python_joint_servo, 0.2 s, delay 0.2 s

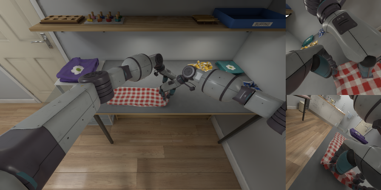R joints 74 46 -72 85 104 -58 -63, 697 -163 853, 0 6 -100, 5 100 6, 0, tips 21 44 154, 30 60 154, 4 58 153. L joints 86 1 -82 43 102 -57 -59, 810 -198 858, -1 0 -100, -2 100 0, 0, tips 23 -49 154, 31 -66 156, 5 -62 153. Torso joints 523. Base. Head 0 49. Camera 161 0 1494, 66 0 -75, 0 -100 0
right.servo_j([1.285, 0.795, -1.263, 1.476, 1.820, -1.020, -1.104])
right.gripper.move(0.000)
right.move_thumb(0.021, 0.044, 0.154)
right.move_index(0.030, 0.060, 0.154)
right.move_middle(0.004, 0.058, 0.153)
left.servo_j([1.499, 0.018, -1.435, 0.750, 1.786, -1.002, -1.024])
left.gripper.move(0.000)
left.move_thumb(0.023, -0.049, 0.154)
left.move_index(0.031, -0.066, 0.156)
left.move_middle(0.005, -0.062, 0.153)
torso.move(0.523)
base.move(0.000, 0.000, 0.000)
head.move(-0.001, 0.851)

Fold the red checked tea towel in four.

right.servo_j([1.325, 0.797, -1.283, 1.511, 1.809, -1.025, -1.048])
right.move_thumb(0.027, 0.085, 0.134)
right.move_index(0.028, 0.035, 0.141)
right.move_middle(0.007, 0.047, 0.147)
left.servo_j([1.515, 0.057, -1.428, 0.807, 1.782, -1.016, -0.997])
left.move_thumb(0.026, -0.089, 0.134)
left.move_index(0.028, -0.038, 0.142)
left.move_middle(0.007, -0.051, 0.147)
torso.move(0.522)
head.move(-0.003, 0.851)
